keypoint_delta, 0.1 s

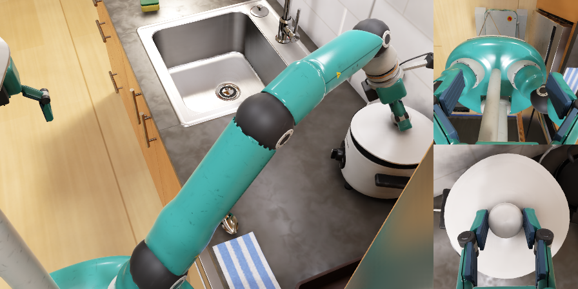R 402 701 653, 51 86 -4, 3 -7 -100, 42. L -346 562 502, 0 100 0, 93 0 38, 96. Camera 906, 0 77 63, 100 0 0

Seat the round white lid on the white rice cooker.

R500501502502497487501499514 L499500499501499500501500500
